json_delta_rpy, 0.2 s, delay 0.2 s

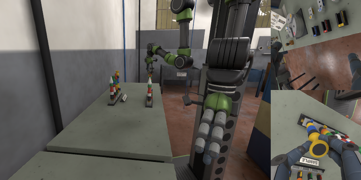R 203 -497 242, -3 18 -98, -20 96 18, 11, tips 0 -14 145, 12 14 147, -12 14 147. L 405 523 242, 52 49 -70, -51 -47 -72, 126, tips 0 75 145, 12 -74 147, -12 -74 147. Base. Camera 609 726 462, -20 -93 -29, -98 21 0

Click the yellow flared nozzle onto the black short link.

{"right": {"position": {"x": -0.2, "y": 0.6, "z": 0.0}, "grip": 0.00}}
